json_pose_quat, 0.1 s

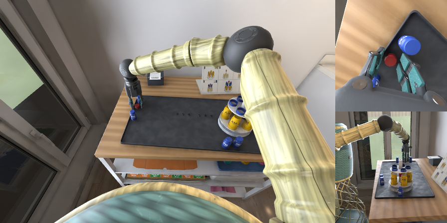R 639 368 836, 0 0 -100, 51 -86 0, 44. Camera 128 23 1372, 67 20 -71, 29 -96 0
{"arm": {"position": [0.639, 0.368, 0.836], "rotation": [0.002, -0.965, -0.262, -0.003], "gripper": 0.044}}

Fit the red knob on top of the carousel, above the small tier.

{"arm": {"position": [0.638, 0.369, 0.836], "rotation": [0.002, -0.965, -0.263, -0.003]}}
